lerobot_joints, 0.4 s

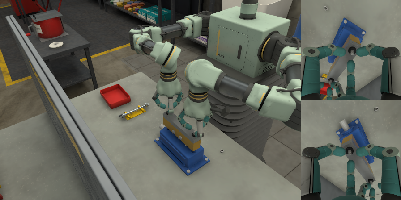R joints 93 8 -82 93 -129 122 103, 465 34 174, 0 0 -100, -51 86 0, 27, tips 0 -22 133, 18 10 132, -19 11 132. L joints 94 41 -84 110 -125 120 89, 464 186 175, 0 0 -100, 50 87 0, 26, tips 0 21 133, 18 -10 132, -18 -11 132. Torso joints 324. Base. Camera 893 621 777, -40 -69 -60, -83 55 -7
{"right_j1.pos": 93.0, "right_j2.pos": 8.1, "right_j3.pos": -82.0, "right_j4.pos": 92.8, "right_j5.pos": -128.9, "right_j6.pos": 121.8, "right_j7.pos": 102.7, "right_grip.pos": 19, "right_thumb_x.pos": 0.0, "right_thumb_y.pos": -21.6, "right_thumb_z.pos": 132.8, "right_index_x.pos": 18.2, "right_index_y.pos": 10.1, "right_index_z.pos": 132.5, "right_middle_x.pos": -18.8, "right_middle_y.pos": 10.8, "right_middle_z.pos": 132.4, "left_j1.pos": 94.4, "left_j2.pos": 40.9, "left_j3.pos": -83.6, "left_j4.pos": 110.2, "left_j5.pos": -124.9, "left_j6.pos": 120.1, "left_j7.pos": 89.1, "left_grip.pos": 19, "left_thumb_x.pos": 0.0, "left_thumb_y.pos": 21.3, "left_thumb_z.pos": 132.5, "left_index_x.pos": 18.3, "left_index_y.pos": -10.2, "left_index_z.pos": 132.4, "left_middle_x.pos": -18.3, "left_middle_y.pos": -10.5, "left_middle_z.pos": 132.1, "t1.pos": 324.0, "forward.pos": 0.0, "left.pos": 0.0, "turn_left.pos": 0.0}

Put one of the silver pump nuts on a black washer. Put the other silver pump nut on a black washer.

{"right_j1.pos": 88.8, "right_j2.pos": 11.6, "right_j3.pos": -78.5, "right_j4.pos": 115.4, "right_j5.pos": -130.8, "right_j6.pos": 125.6, "right_j7.pos": 117.0, "right_grip.pos": 19, "right_thumb_x.pos": 0.0, "right_thumb_y.pos": -21.5, "right_thumb_z.pos": 132.8, "right_index_x.pos": 18.2, "right_index_y.pos": 9.9, "right_index_z.pos": 132.1, "right_middle_x.pos": -18.9, "right_middle_y.pos": 10.9, "right_middle_z.pos": 132.3, "left_j1.pos": 91.0, "left_j2.pos": 49.6, "left_j3.pos": -79.8, "left_j4.pos": 131.3, "left_j5.pos": -123.6, "left_j6.pos": 120.4, "left_j7.pos": 98.7, "left_grip.pos": 18, "left_thumb_x.pos": 0.0, "left_thumb_y.pos": 21.3, "left_thumb_z.pos": 132.5, "left_index_x.pos": 17.5, "left_index_y.pos": -9.6, "left_index_z.pos": 132.4, "left_middle_x.pos": -18.4, "left_middle_y.pos": -10.7, "left_middle_z.pos": 132.0, "t1.pos": 324.7, "forward.pos": 0.1, "left.pos": 0.0, "turn_left.pos": 0.0}
